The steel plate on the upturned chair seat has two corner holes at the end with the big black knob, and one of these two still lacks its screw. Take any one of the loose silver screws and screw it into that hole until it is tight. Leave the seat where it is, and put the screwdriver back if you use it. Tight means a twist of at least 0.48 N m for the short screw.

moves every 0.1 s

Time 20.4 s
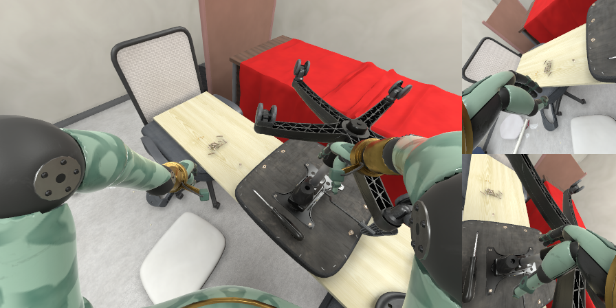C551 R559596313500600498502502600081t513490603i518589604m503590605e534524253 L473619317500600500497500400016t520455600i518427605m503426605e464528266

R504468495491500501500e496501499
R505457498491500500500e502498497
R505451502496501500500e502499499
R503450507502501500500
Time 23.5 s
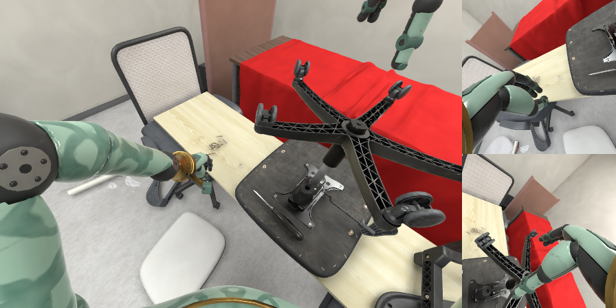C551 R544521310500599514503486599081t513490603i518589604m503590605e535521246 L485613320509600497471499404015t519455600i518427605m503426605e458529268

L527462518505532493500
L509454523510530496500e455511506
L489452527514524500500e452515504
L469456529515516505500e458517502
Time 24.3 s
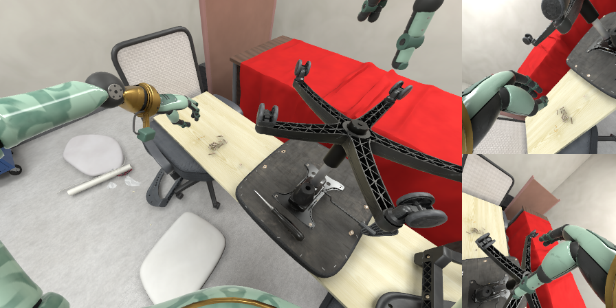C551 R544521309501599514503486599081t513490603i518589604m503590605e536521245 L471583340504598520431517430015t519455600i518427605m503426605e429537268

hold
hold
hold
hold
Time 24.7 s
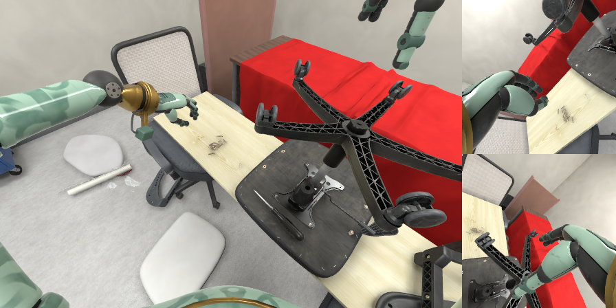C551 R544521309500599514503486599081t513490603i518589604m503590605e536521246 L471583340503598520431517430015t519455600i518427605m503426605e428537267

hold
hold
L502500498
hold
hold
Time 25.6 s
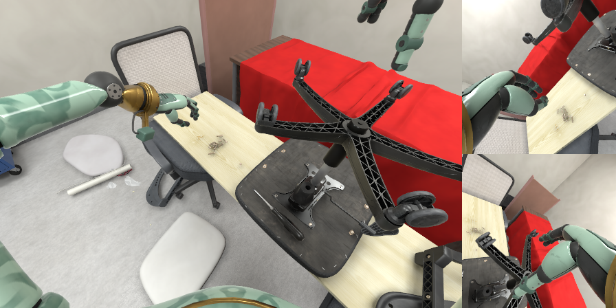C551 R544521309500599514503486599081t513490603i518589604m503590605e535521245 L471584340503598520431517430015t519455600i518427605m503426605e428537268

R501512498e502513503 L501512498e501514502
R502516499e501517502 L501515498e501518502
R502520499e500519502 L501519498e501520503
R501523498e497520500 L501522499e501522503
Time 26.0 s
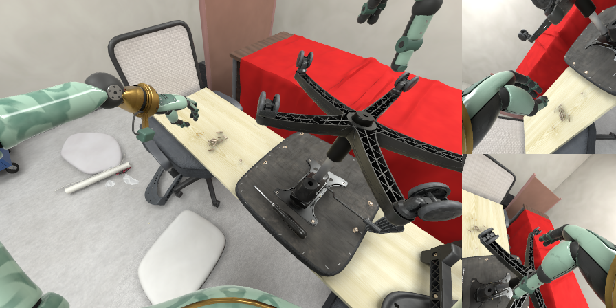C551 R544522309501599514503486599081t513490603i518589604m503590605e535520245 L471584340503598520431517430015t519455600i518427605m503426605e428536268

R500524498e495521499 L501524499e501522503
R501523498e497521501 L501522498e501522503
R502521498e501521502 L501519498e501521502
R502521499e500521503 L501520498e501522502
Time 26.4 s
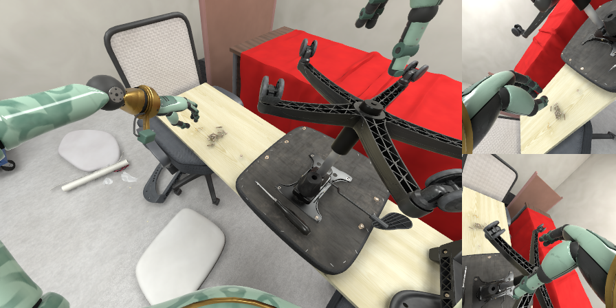C551 R544523309501599514503486599081t513490603i518589604m503590605e534520244 L471585340503598520431517430015t519455600i518427605m503426605e428537268

R501519499e501520503 L501519499e501521503
R501518499e502519503 L501517499e501521502
R501519498e500520502 L501519498e501521502
R501520498e501520502 L501519498e501521502
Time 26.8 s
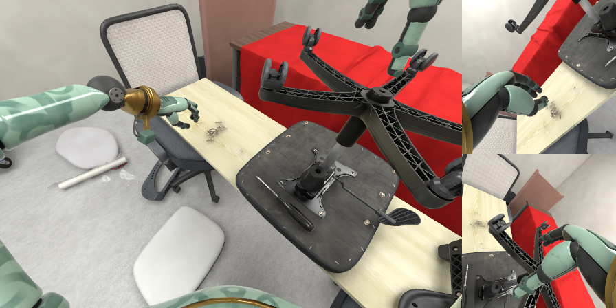C551 R544523309501599514503486599081t513490603i518589604m503590605e534520244 L471585340503598520431517430015t519455600i518427605m503426605e428537268

R501520498e500521502 L501520499e501521502
R501520499e500520502 L501519499e501521503
R501520499e500520502 L501519499e501521502
R502519498e501520502 L501518499e501521502
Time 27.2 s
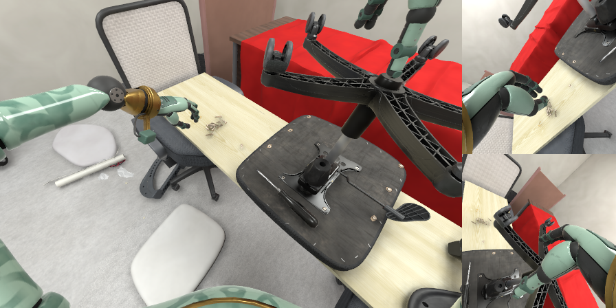C551 R544523309501599514503486599081t513490603i518589604m503590605e533520244 L471585340503598520431517430015t519455600i518427605m503426605e428537268

R501519498e501520503 L501518498e501521502
R501519499e502520503 L501519498e501521502
R501519499e502520502 L500519499e501521502
R501519499e501520502 L500519499e501521502
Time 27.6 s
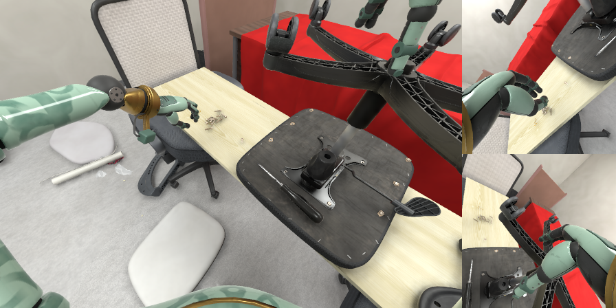C551 R544523309501599514503486599081t513490603i518589604m503590605e534520244 L471585340503598520431517430015t519455600i518427605m503426605e428537268

R501519499e501520502 L501518499e501520502
R501519498e501520502 L501518498e501520502
R501520498e499520502 L501520498e501521502
R501520499e500520502 L501519499e501521502
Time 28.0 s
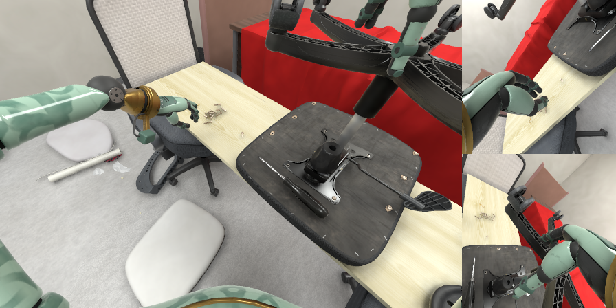C551 R544523309501599514503486599081t513490603i518589604m503590605e533520244 L471585340503598520431517430015t519455600i518427605m503426605e428537268

R501519499e502520502 L501518499e501521502
R501519499e502520502 L501518499e501521502
R501520499e500520502 L501519499e501521502
R501519498e500520502 L501519499e501521502
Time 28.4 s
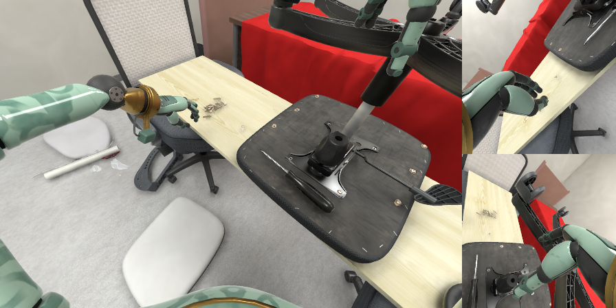C551 R544523310501599514503486599081t513490603i518589604m503590605e534520245 L471585340503598520431517430015t519455600i518427605m503426605e428537268

R501520498e499520502 L501520498e501521502
R501520499e501520502 L501519498e501520502
R501519499e502520502 L500518499e501521502
R502520499e500520502 L500519499e501521502
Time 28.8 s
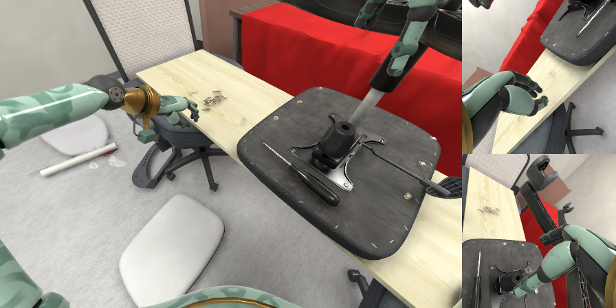C551 R544523310501599514503486599081t513490603i518589604m503590605e534520245 L471585340503598520431517430015t519455600i518427605m503426605e428537268

R501519499e500520502 L501519499e501521502
R501518499e501520502 L501518499e501520502
R501517499e503519503 L501516499e501520502
R501514499e506519505 L501513499e501519501
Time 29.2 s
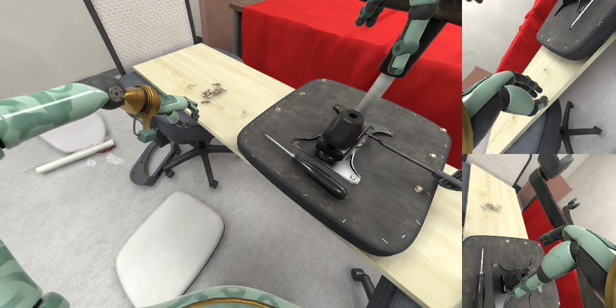C551 R544522310501599514503486599081t513490603i518589604m503590605e534520245 L471584340503598520431517430015t519455600i518427605m503426605e428537268

R501510498e506515505 L500510499e502515501
R501506499e503509503 L501506499e501509501
Re500503502
hold
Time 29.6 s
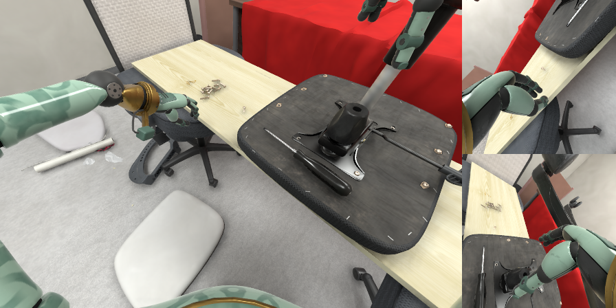C551 R544521310501599514503486599081t513490603i518589604m503590605e536521246 L471583340503598520431517430015t519455600i518427605m503426605e428538268

hold
hold
Li500508500m500509500
Li500514500m500513501
Lm500512502
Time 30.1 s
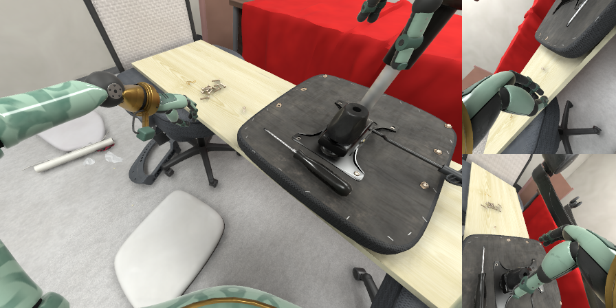C551 R544521310501599514503486599081t513490603i518589604m503590605e535521246 L471584341503598520431517430006t519455600i518436605m503435606e428538268

Lm500512501
Lm500513499
Lm500511498
hold
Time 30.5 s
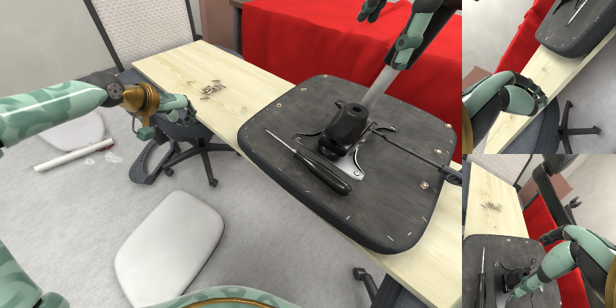C551 R544521310501599514503486599081t513490603i518589604m503590605e535521246 L471584341503598520431517430000t520455600i518441605m503449606e428538268

hold
hold
Lt499505502i500488500m500488500
hold
Lm500488500
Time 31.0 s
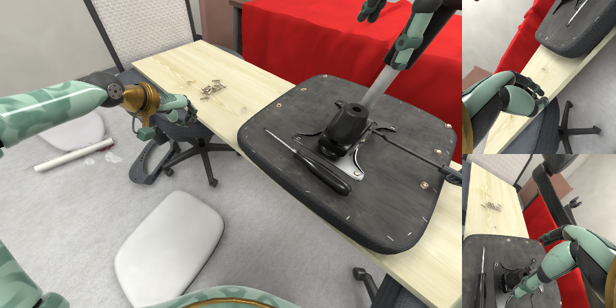C551 R544521310501599514503486599081t513490603i518589604m503590605e535521246 L471584341503598520431517430007t519458601i518433605m503442605e428538268

Lm500487500
Lm500490500
hold
hold
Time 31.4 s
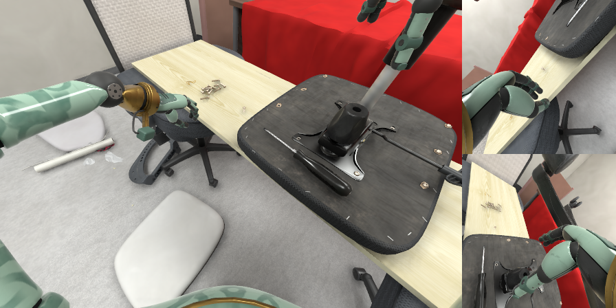C551 R544521310501599514503486599081t513490603i518589604m503590605e535521246 L471584341503598520431517430017t519460601i518429605m503430605e428538268

hold
hold
L507501505504501499500t494515503i502508500m502508500
L515504513508501498500i502512500m502512500
L522506521511501496500i502512500m502512500
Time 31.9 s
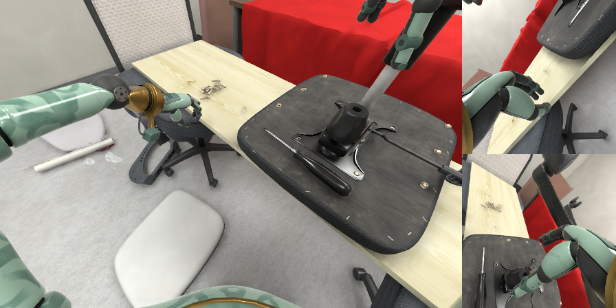C551 R544521310501599514503486599081t513490603i518589604m503590605e536521246 L474584344505596526430522432021t515469604i520435605m505435605e430538270

L527507526514502495500i500511500m501511500
L529508528515502495500t500493498i500501500m500502499
L529508528516502495500t500501500i500502500m500503500
L529508529516502495500t500495499i500503500m500504499
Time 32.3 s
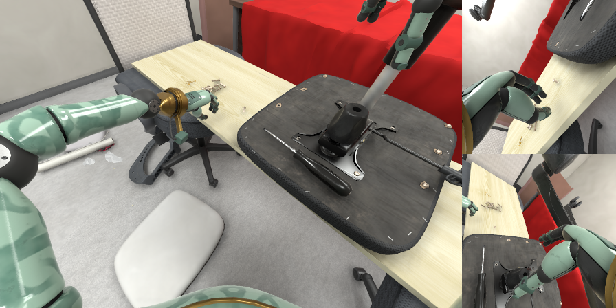C551 R544521310501599514503486599081t513490603i518589604m503590605e535521246 L486588357513588545431541440015t513470604i520443605m505443605e436544279

L529509529516502495500t501487495i499509498m500509497
L532509528514501495500t500501500i500501500m500501500
L533509526512501496500t499507501i500500501m500499501
L530508520508501497500t499511503
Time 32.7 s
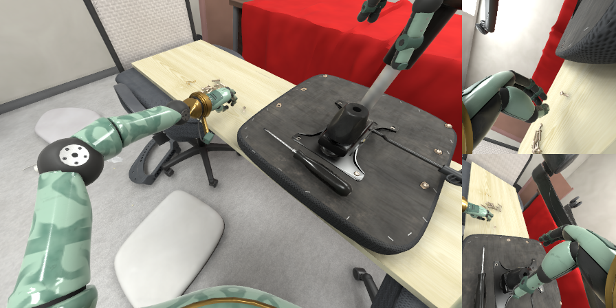C551 R544521310501599514503486599081t513490603i518589604m503590605e535521246 L500591370520577561432556452009t513469603i520446605m506447604e446558288

L524507514
L518505508
R500500498 L512504504i500500499
hold
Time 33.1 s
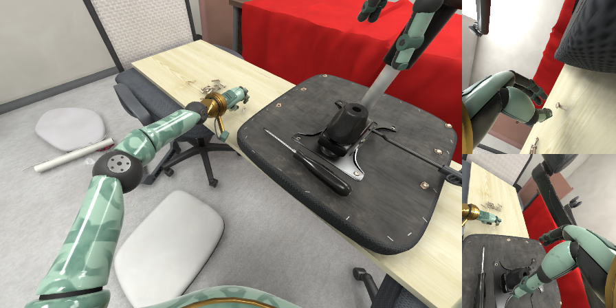C551 R544521309501599514503486599081t513490603i518589604m503590605e535521245 L508594376521575563433558453016t512475604i520446606m506447605e455568291

L501500498
hold
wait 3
L499500497
hold
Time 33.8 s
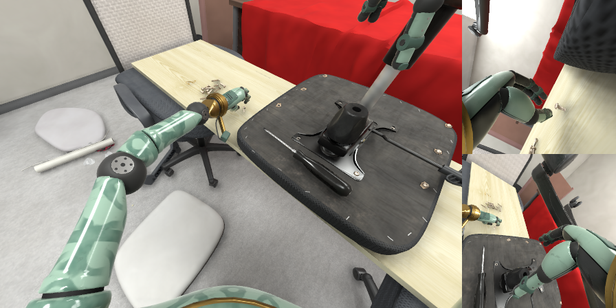C551 R544521309500599514503486599081t513490603i518589604m503590605e535521245 L508594376521575563433558454016t512475604i520446605m506447605e456568291

L499499497
hold
L500499497
Lt501494500i498493500m498493500
Lt503482496i498485500m498487500
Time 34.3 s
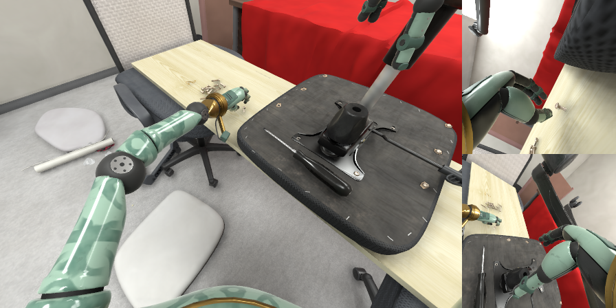C551 R544521309500599514503486599081t513490603i518589604m503590605e535521245 L508594376521575563433558453016t512475604i520446605m506446605e455568291

Li498484500m498487500
Lm499488500
hold
hold
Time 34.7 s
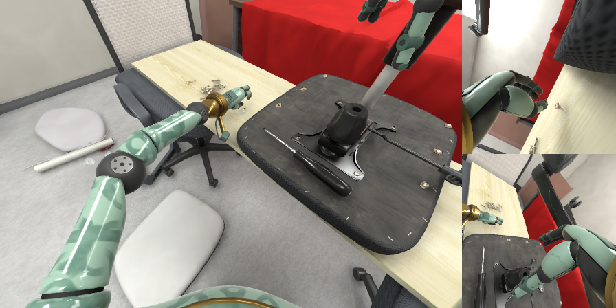C551 R544521309500599514503486599081t513490603i518589604m503590605e535521245 L508594376521575563433558454015t515458601i518430605m503431605e455568291

hold
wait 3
L500501497
L500503497
L500505497500499500500
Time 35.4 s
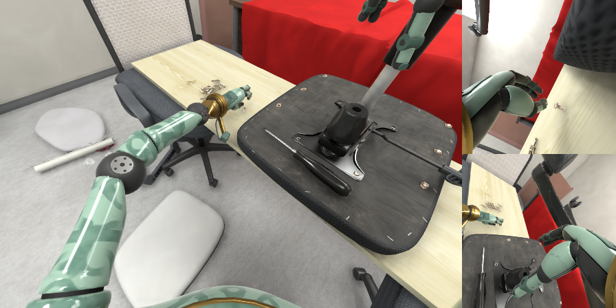C551 R544521309500599514503486599081t513490603i518589604m503590605e535521245 L508594376521575563433558454015t516457601i518429605m503429605e455568291

L500505498
L500505498500499499500
L499505497
L499505497
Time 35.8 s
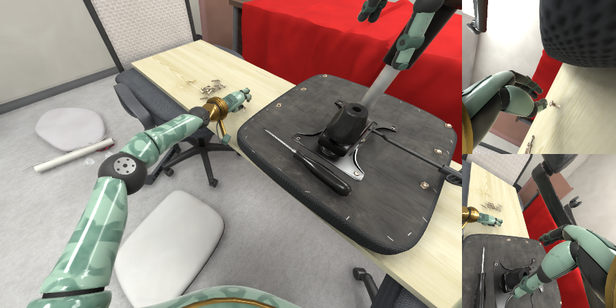C551 R544521309500599514503486599081t513490603i518589604m503590605e535521245 L508597376521575563434559452015t516457601i518429605m503429605e456569291

L500505498
L500505498
L500505498499499500500
L500505498
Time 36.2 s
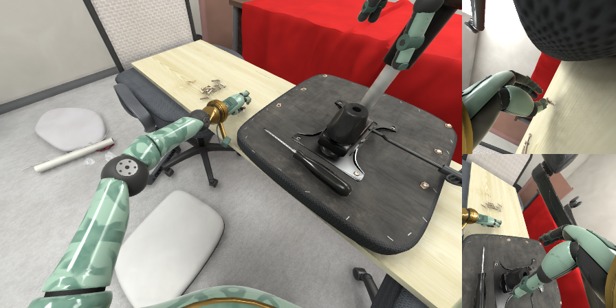C551 R544521309500599514503486599081t513490603i518589604m503590605e535521245 L508600376520575563435558452015t516457601i518429605m503429605e456571291

L501505498
L501505498
L501505498
L500504498
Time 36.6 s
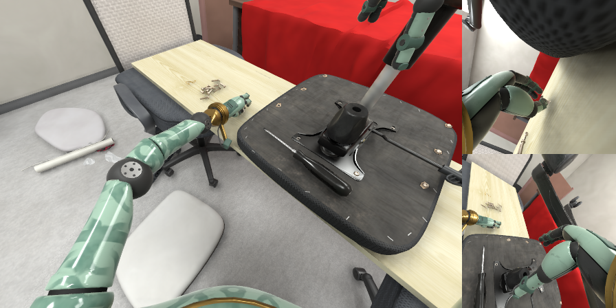C551 R544521309500599514503486599081t513490603i518589604m503590605e535521245 L509602376520575563435558451015t516457601i518429605m503429605e457573292

L500503498
hold
hold
hold
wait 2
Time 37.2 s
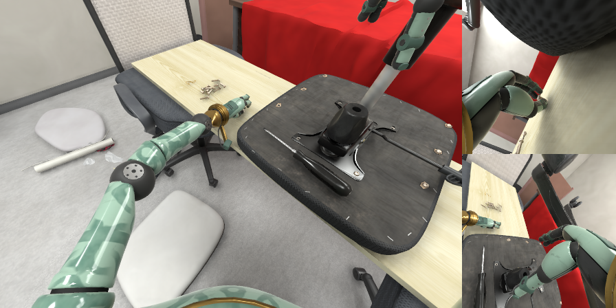C551 R544521309500599514503486599081t513490603i518589604m503590605e535521245 L509603377520575563435558451015t516457600i518429605m503429605e458574292

L500498497
hold
hold
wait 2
L500500498
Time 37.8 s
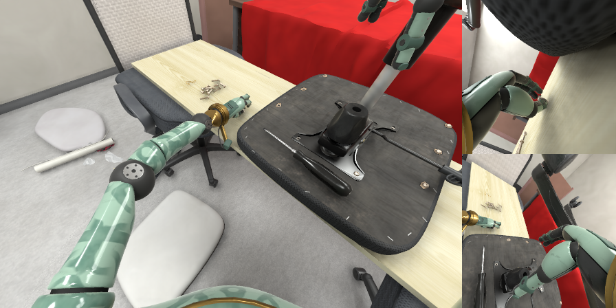C551 R544521309500599514503486599081t513490603i518589604m503590605e535521245 L509603377520575563435558451015t516457600i518429605m503429605e458574292

hold
L500500498
hold
hold
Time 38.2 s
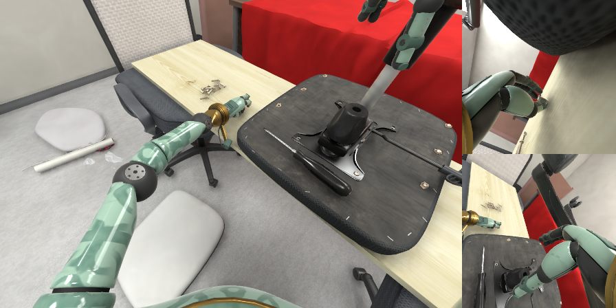C551 R544521309500599514503486599081t513490603i518589604m503590605e535521245 L509603377520575563435558451015t516457600i518429605m503429605e458575292

hold
Li500505500m500506500
hold
hold
hold
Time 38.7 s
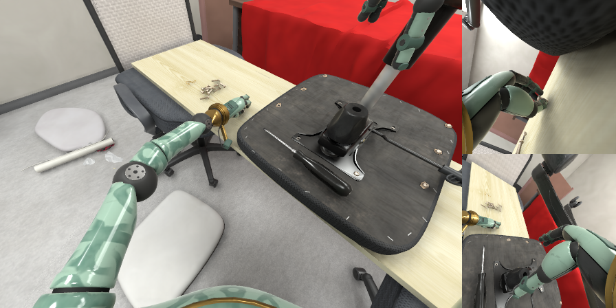C551 R544521309500599514503486599081t513490603i518589604m503590605e535521245 L509603377520575563435558451010t516457600i518434605m503434605e458575292

Lm500501500
hold
hold
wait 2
Li500508500m500511500
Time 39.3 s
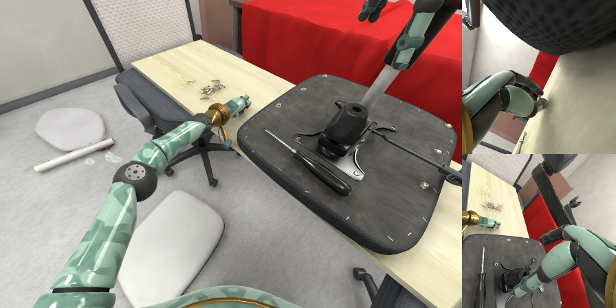C551 R544521309500599514503486599081t513490603i518589604m503590605e535521245 L509603377520575563435558451010t516457600i518434605m503435605e458575292

hold
hold
hold
hold
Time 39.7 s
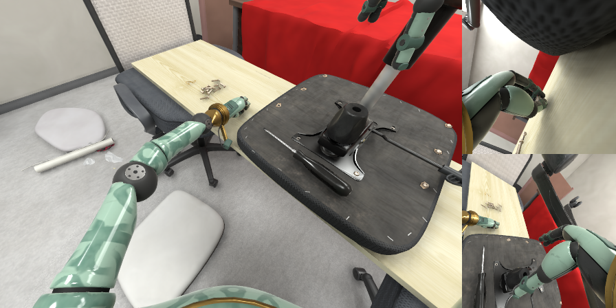C551 R544521309500599514503486599081t513490603i518589604m503590605e535521245 L509603377520575563435558451001t516457601i518442605m503446605e458575292

hold
Lt499500500
hold
hold
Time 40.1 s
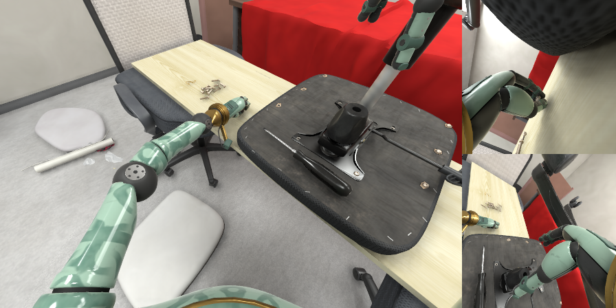C551 R544521309500599514503486599081t513490603i518589604m503590605e535521245 L509603377520575563435558451001t515457601i518442605m503446605e458575292

hold
hold
hold
L500496497
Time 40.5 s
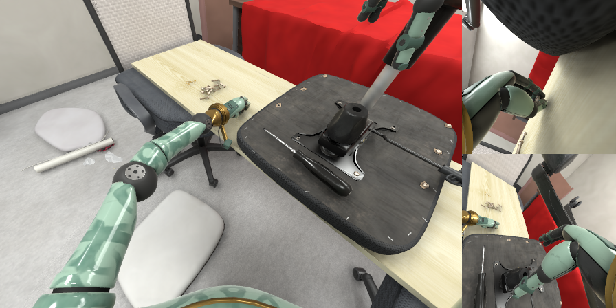C551 R544521309500599514503486599081t513490603i518589604m503590605e535521245 L509603377520575563435558451001t515457601i518442605m503446605e458575292

L499493496
L499490495
L498486494
L498482491498500500500
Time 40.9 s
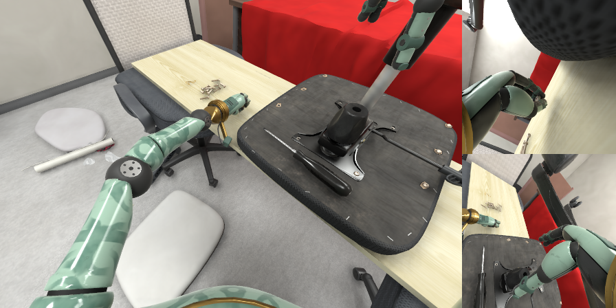C551 R544521309500599514503486599081t513490603i518589604m503590605e535521245 L509599376520575563435558451001t515457601i518442605m503446605e457570291

L498480487495500501500
L498480485493501502500
L499480484492501503500
L499481484492500503500
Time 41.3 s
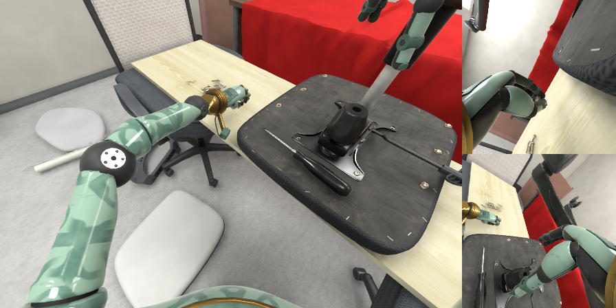C551 R544521309500599514503486599081t513490603i518589604m503590605e535521245 L508591372519580556433553447001t515457601i518442605m503446605e455558289

L499482484492500503500
L499484486494500502500
L499487489495500502500
L499491492496501501500
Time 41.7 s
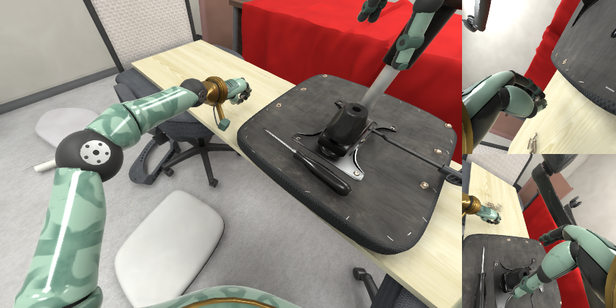C551 R544521309500599514503486599081t513490603i518589604m503590605e535521246 L507584365515587547431543442001t515457601i518442605m503446605e455550286

L500494495498501500500
L500497497499500500500
hold
hold
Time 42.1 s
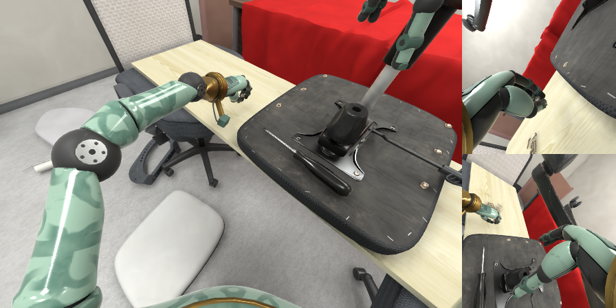C551 R544521309500599514503486599081t513490603i518589604m503590605e535521246 L507582364515588545431542441001t515457601i518442605m503446605e455549286

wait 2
L499501499
hold
L500501499
hold
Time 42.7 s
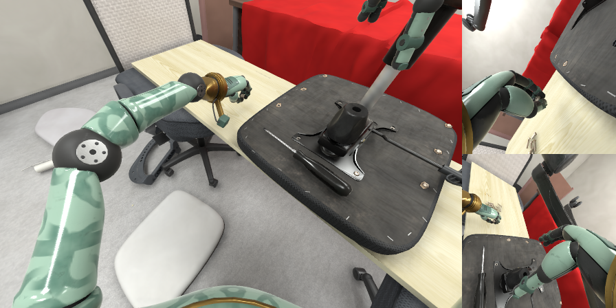C551 R544521309500599514503486599081t513490603i518589604m503590605e535521246 L507582364515588545431542441001t515457601i518442605m503446605e455550286

hold
hold
L502499496
L505497493499501501500
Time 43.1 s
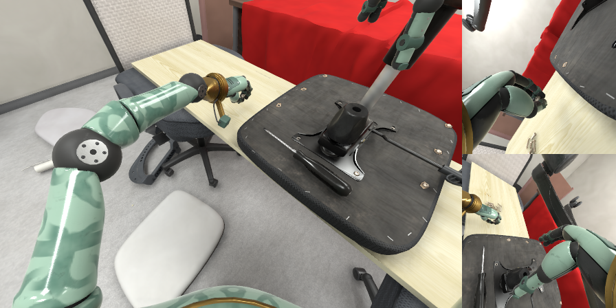C551 R544521309500599514503486599081t513490603i518589604m503590605e535521246 L508582364515588545431542441001t515457601i518442605m503446605e455550286

L510496489497502502500
L515495486496503502500
L519494482496504502500
L523492478495505502500
